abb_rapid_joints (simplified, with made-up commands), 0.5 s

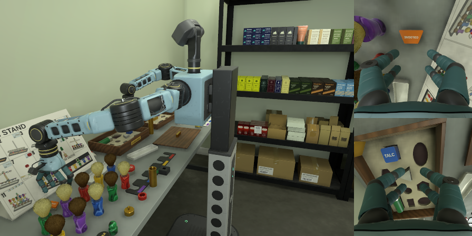R joints 100 17 -107 92 -81 76 82, 456 -19 93, 0 -1 -100, -98 17 0, 27, tips 19 -22 130, 19 21 131, -19 22 130, -19 -22 130. L joints 97 88 -109 80 -87 80 0, 390 582 57, -3 -1 -100, 99 15 -4, 52, tips 19 34 131, 19 -34 131, -19 -34 131, -19 34 131. Torso joints 700. Base. Camera -301 1102 553, 36 -88 -30, -93 -37 -1
T_ROB_R: MoveAbsJ [100.1,17.3,-107.5,92.4,-81.0,75.5,82.4], v10, fine, tool0;
T_ROB_R: g_MoveTo 27.2;
T_ROB_R: Set_thumb [18.9,-22.5,130.4];
T_ROB_R: Set_index [18.6,20.9,130.6];
T_ROB_R: Set_middle [-18.6,21.6,130.4];
T_ROB_R: Set_ring [-18.6,-21.7,130.3];
T_ROB_L: MoveAbsJ [96.8,88.4,-109.2,79.8,-87.3,79.7,-0.2], v10, fine, tool0;
T_ROB_L: g_MoveTo 51.8;
T_ROB_L: Set_thumb [18.9,34.2,130.9];
T_ROB_L: Set_index [18.6,-33.8,131.3];
T_ROB_L: Set_middle [-18.6,-34.1,131.3];
T_ROB_L: Set_ring [-18.6,34.2,131.0];
Set_torso [699.5];
Set_base [0.0,0.0,0.0];

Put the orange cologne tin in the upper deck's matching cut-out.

T_ROB_R: MoveAbsJ [102.5,6.3,-106.1,105.6,-81.8,72.7,131.3], v300, fine, tool0;
T_ROB_R: g_MoveTo 28.5;
T_ROB_R: Set_thumb [18.9,-22.6,131.4];
T_ROB_R: Set_index [18.6,22.0,131.4];
T_ROB_R: Set_middle [-18.6,22.2,131.2];
T_ROB_R: Set_ring [-18.6,-22.1,131.1];
T_ROB_L: MoveAbsJ [92.3,86.2,-111.5,73.8,-84.1,73.9,-4.6], v80, fine, tool0;
T_ROB_L: g_MoveTo 52.2;
T_ROB_L: Set_thumb [18.9,34.3,130.9];
T_ROB_L: Set_index [18.6,-34.2,131.3];
T_ROB_L: Set_middle [-18.6,-34.4,131.3];
T_ROB_L: Set_ring [-18.6,34.5,131.0];
Set_base [0.0,-0.1,0.0];
